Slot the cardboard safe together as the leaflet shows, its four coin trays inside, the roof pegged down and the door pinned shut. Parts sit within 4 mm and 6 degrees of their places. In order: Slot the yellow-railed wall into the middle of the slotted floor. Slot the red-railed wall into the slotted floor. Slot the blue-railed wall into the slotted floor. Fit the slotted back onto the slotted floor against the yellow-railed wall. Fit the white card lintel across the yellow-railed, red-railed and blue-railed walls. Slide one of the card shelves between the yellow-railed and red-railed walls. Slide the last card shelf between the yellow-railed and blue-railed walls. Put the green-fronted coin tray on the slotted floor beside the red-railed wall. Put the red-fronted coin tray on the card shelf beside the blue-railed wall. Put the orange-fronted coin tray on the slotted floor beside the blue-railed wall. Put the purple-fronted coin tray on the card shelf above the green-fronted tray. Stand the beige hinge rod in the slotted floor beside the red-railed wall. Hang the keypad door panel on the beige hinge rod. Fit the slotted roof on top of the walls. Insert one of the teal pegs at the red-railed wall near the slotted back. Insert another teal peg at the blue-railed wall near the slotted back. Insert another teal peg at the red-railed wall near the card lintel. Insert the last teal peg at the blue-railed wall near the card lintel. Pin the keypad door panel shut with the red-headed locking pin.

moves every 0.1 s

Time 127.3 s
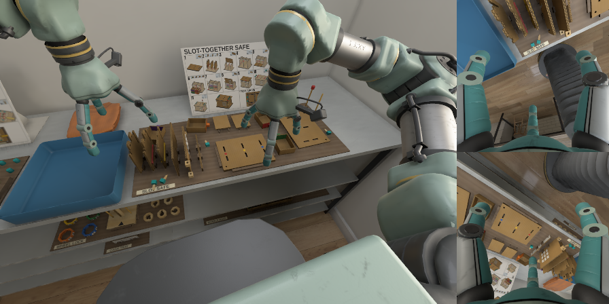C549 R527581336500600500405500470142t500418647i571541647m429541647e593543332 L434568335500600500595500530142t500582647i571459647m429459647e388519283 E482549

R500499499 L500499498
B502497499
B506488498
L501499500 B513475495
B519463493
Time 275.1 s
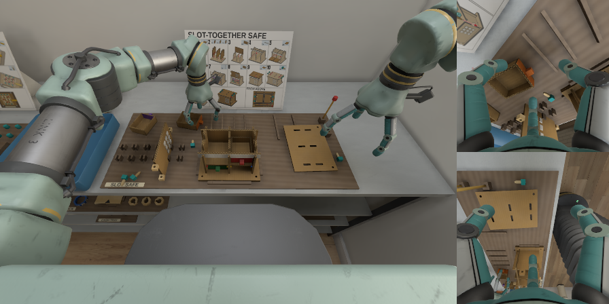C555 R583589332500600500449500414134t500425647i565537647m435537647e632539282 L475623385498600500597502474094t500555647i547473646m453473646e433550329 E500554

hold
hold
L500507498
L500514498
L500520497
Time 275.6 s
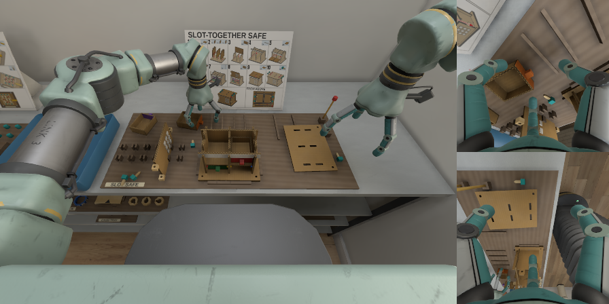C555 R583589332500600500449500414134t500425647i565537647m435537647e632539282 L475626385498600500597502474094t500555647i547473646m453473646e433551329 E500554

L500518498
L499513498
hold
hold
Lt500496500i496502500m504502500
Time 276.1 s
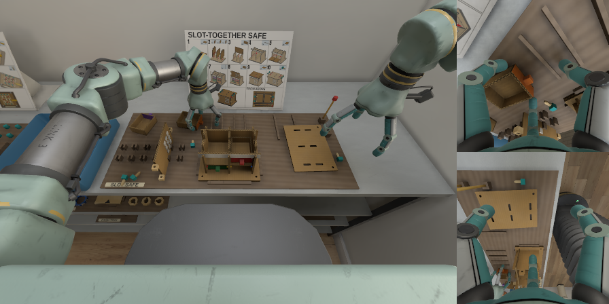C555 R583589332500600500449500414134t500425647i565537647m435537647e632539282 L475630384498600500597502474093t500555647i547473646m453473646e434555329 E500554

Li495503500m505503500
Lt500496500
Lt500495500i495503500m505502500
Li496502500m504502500
Lt500495500i496502500m504502500
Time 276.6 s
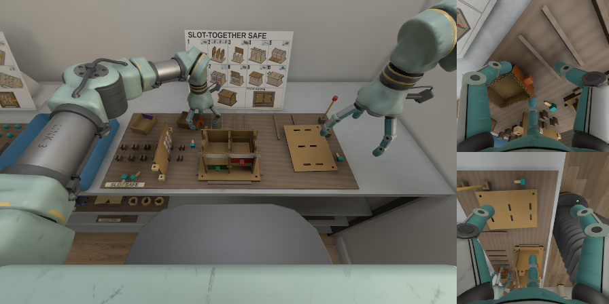C555 R583589332500600500449500414134t500425647i565537647m435537647e632539281 L475630384498600500597502474079t500548647i541476646m459476646e434555329 E500554

Lt500495500i500500501m500500501
Lt500495500i500499500m500499500
Lt500495500
Lt500495500
Lt500495500
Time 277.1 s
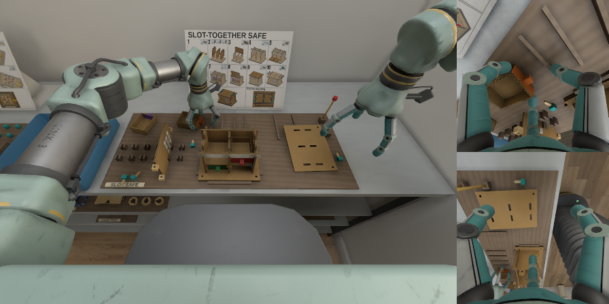C555 R583589332500600500449500414134t500425647i565537647m435537647e632539282 L475630384498600500597502474075t500540647i541476647m459476647e434555329 E500554

Lt500495500
Lt500495500
Lt500495500
Lt500495500
Lt500495500
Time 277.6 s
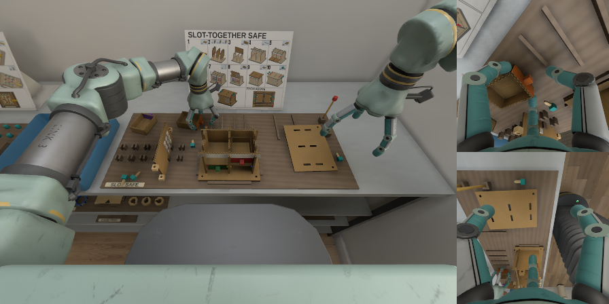C555 R583589332500600500449500414134t500425647i565537647m435537647e632539282 L475630384498600500597502474070t500532647i541476647m459476647e434555329 E500554

Lt500495500
Lt500495500
Lt500495500
Lt500495500
Lt500495500
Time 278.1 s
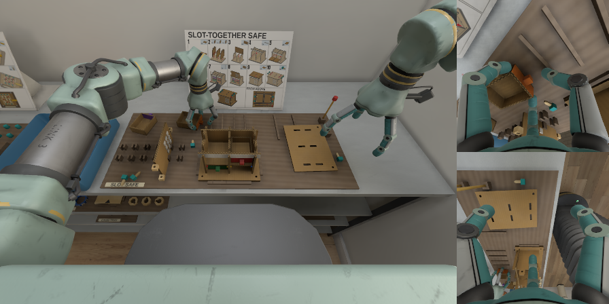C555 R583589332500600500449500414134t500425647i565537647m435537647e632539282 L475630384498600500597502474064t500524647i541476647m459476647e434555329 E500554

Lt500495500
Lt500495500
Lt500495500
Lt500495500
Lt500495500
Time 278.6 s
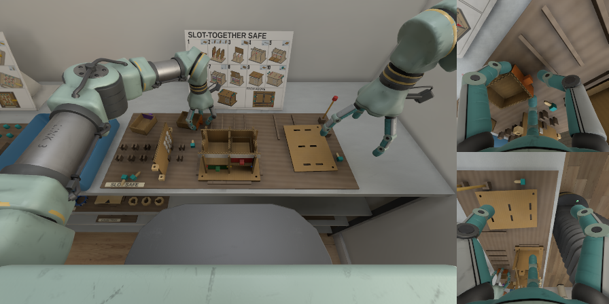C555 R583589332500600500449500414134t500425647i565537647m435537647e632539282 L475630384498600500597502474059t500516647i541476647m459476647e434555329 E500554

Lt500495500
Lt500495500
Lt500495500
Lt500495500
Lt500495500
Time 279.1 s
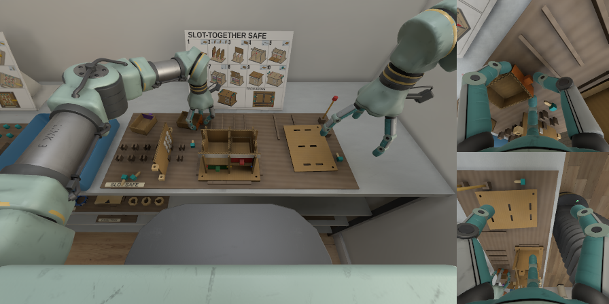C555 R583589332500600500449500414134t500425647i565537647m435537647e632539282 L475630384498600500597502474054t500508647i541476647m459476647e434555329 E500554

Lt500495500
Lt500498499i496503500m504503500
Lt500496497i491505499m509505499
Lt500495495i488507498m512507498
Lt500495496
hold
